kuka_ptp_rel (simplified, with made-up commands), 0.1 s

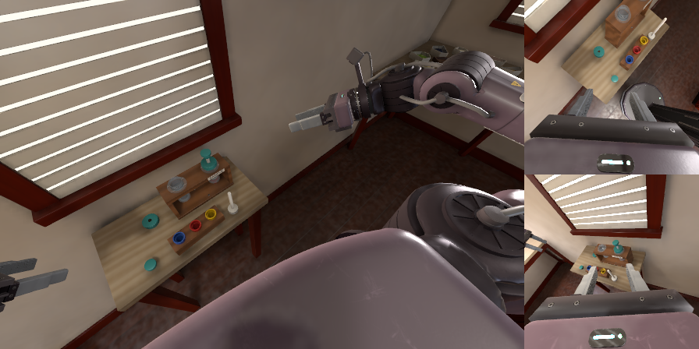R joints 84 122 -79 133 -35 33 -85, 403 -321 392, 60 61 -51, 56 -78 -27, 53. L joints 77 91 -66 132 -70 12 -91, 402 263 298, 28 -36 -89, -73 -68 5, 68. Torso joints 804. Base. Camera 117 -39 707, 51 -32 -80, -53 -85 0

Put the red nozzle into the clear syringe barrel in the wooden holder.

R: PTP_REL {A1 -0.67, A2 -3.72, A3 -5.23, A4 -0.39, A5 5.12, A6 -2.66, A7 2.42}
R: GRIP(38.1)
L: PTP_REL {A1 -1.41, A2 -5.40, A3 -1.22, A4 -0.27, A5 0.09, A6 -5.20, A7 3.71}
L: GRIP(54.5)
